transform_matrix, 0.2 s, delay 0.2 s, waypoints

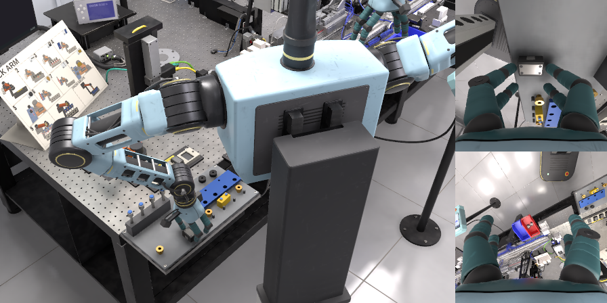R 290 -347 496, 0 0 -100, 0 100 0, 112, tips 19 -66 131, 19 66 131, -19 66 131, -19 -66 131. L 194 205 24, 7 -14 -99, 89 45 0, 43, tips 18 30 131, 19 -30 131, -19 -30 131, -19 30 130. Base. Camera -758 396 1180, 71 -22 -67, -30 -95 0
right matrix: -1.000 0.000 -0.002 0.290 0.000 1.000 0.001 -0.347 0.002 0.001 -1.000 0.496; gripper: 0.112; thumb: 0.019 -0.066 0.131; index: 0.019 0.066 0.131; middle: -0.019 0.066 0.131; ring: -0.019 -0.066 0.131
left matrix: -0.446 0.892 0.070 0.194 0.881 0.452 -0.137 0.205 -0.154 0.000 -0.988 0.024; gripper: 0.043; thumb: 0.018 0.030 0.131; index: 0.019 -0.030 0.131; middle: -0.019 -0.030 0.131; ring: -0.019 0.030 0.130
base: 0.000 0.000 0.000

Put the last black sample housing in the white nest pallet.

right matrix: -1.000 0.000 -0.001 0.290 0.000 1.000 0.001 -0.348 0.001 0.001 -1.000 0.496
left matrix: -0.446 0.892 0.070 0.194 0.882 0.452 -0.137 0.205 -0.154 0.001 -0.988 0.024; gripper: 0.019; thumb: 0.018 0.021 0.131; index: 0.019 -0.019 0.131; middle: -0.019 -0.020 0.131; ring: -0.019 0.022 0.130
